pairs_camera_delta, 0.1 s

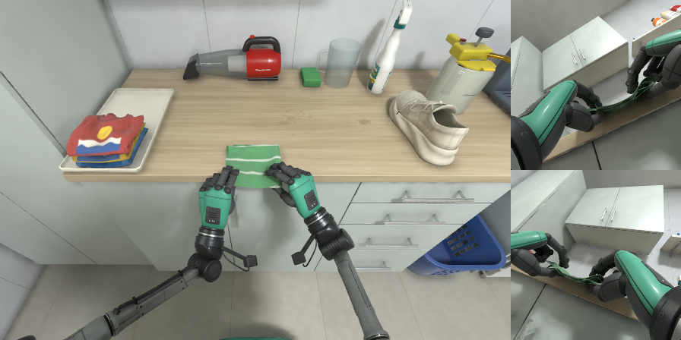R 40 17 624, -66 -39 65, -7 -82 -56, 8, tips 15 36 123, 23 59 125, 6 60 125, -10 40 66, -21 39 59. L -56 16 620, 22 -65 73, -2 74 67, 7, tips 16 -38 123, 23 -59 124, 6 -60 124, -10 -40 65, -21 -39 59. Base. Head 0 46. Camera 1372, 0 -66 -76

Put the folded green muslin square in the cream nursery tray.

R: position x=+0 y=+2 z=+0 grip=-8 thumb thumb_x=+2 thumb_y=+19 thumb_z=-8 index index_x=-2 index_y=-10 index_z=-4 middle middle_x=-1 middle_y=-10 middle_z=-5 ring ring_x=+0 ring_y=+0 ring_z=-2 little little_x=+0 little_y=+0 little_z=-3 | L: position x=+0 y=+1 z=+1 grip=+2 thumb thumb_x=-1 thumb_y=+4 thumb_z=+2 index index_x=+1 index_y=-1 index_z=+1 middle middle_x=+0 middle_y=+0 middle_z=+1 ring ring_x=+0 ring_y=+0 ring_z=+1 little little_x=+0 little_y=+0 little_z=+1 | base forward=+0 left=+0 turn_left=+0.0
